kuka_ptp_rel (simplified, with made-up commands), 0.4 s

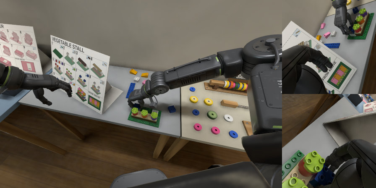R joints 103 38 -123 116 76 -27 17, 444 -42 45, 0 0 -100, 39 92 0, 28, tips 12 14 105, 20 55 105, 5 55 106, -9 36 47, -18 35 43. L joints 133 77 -125 122 114 -56 -21, 424 238 202, 0 0 -100, -50 87 0, 54, tips 12 -6 104, 20 -73 105, 6 -73 105, -8 -34 55, -18 -33 50. Torso joints 606. Base. Head -10 50. Camera 128 -12 521, 63 -11 -77, -17 -98 0

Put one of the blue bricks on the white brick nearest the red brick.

R: PTP_REL {A1 3.15, A2 1.66, A3 0.77, A4 1.94, A5 4.45, A6 -1.72, A7 -2.49}
R: GRIP(38.8)
R: SET_thumb({thumb_x -0.1, thumb_y -6.3, thumb_z 0.1})
R: SET_index({index_x -0.3, index_y 7.9, index_z 0.2})
R: SET_middle({middle_x 0.1, middle_y 8.1, middle_z 0.3})
R: SET_ring({ring_x 0.2, ring_y 0.4, ring_z 1.1})
R: SET_little({little_x -0.3, little_y 0.0, little_z 1.1})
L: PTP_REL {A1 0.08, A2 0.15, A3 0.01, A4 0.16, A5 -0.08, A6 -0.05, A7 0.07}
L: GRIP(54.2)
